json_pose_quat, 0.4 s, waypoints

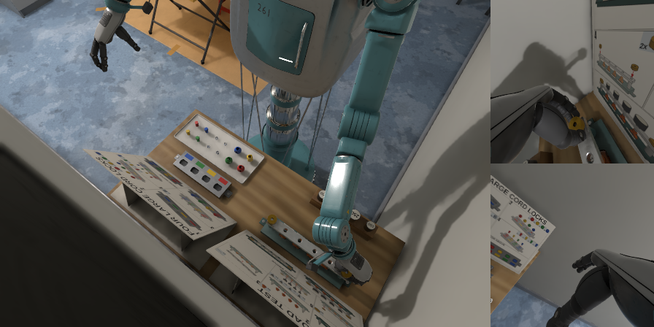R 397 -368 341, 0 0 -100, 99 -17 0, 96, tips 15 -12 123, 21 106 124, 4 106 125. L 454 509 89, -1 0 -100, 12 -99 0, 23, tips 16 -26 124, 23 -63 125, 7 -65 125. Base. Camera 716 365 974, -36 -30 -88, -61 79 -1
{"right": {"position": [0.397, -0.368, 0.341], "rotation": [0.000, 0.765, 0.644, 0.001], "gripper": 0.096, "thumb": [0.015, -0.012, 0.123], "index": [0.021, 0.106, 0.124], "middle": [0.004, 0.106, 0.125]}, "left": {"position": [0.454, 0.509, 0.089], "rotation": [0.000, 0.998, 0.061, -0.003], "gripper": 0.023, "thumb": [0.016, -0.026, 0.124], "index": [0.023, -0.063, 0.125], "middle": [0.007, -0.065, 0.125]}, "base": [0.000, 0.000, 0.000]}

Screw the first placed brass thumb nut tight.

{"right": {"rotation": [0.000, 0.764, 0.645, 0.001]}, "left": {"rotation": [0.001, 0.936, -0.353, -0.002], "gripper": 0.006, "thumb": [0.015, -0.038, 0.121], "index": [0.022, -0.057, 0.123], "middle": [0.006, -0.058, 0.123]}}
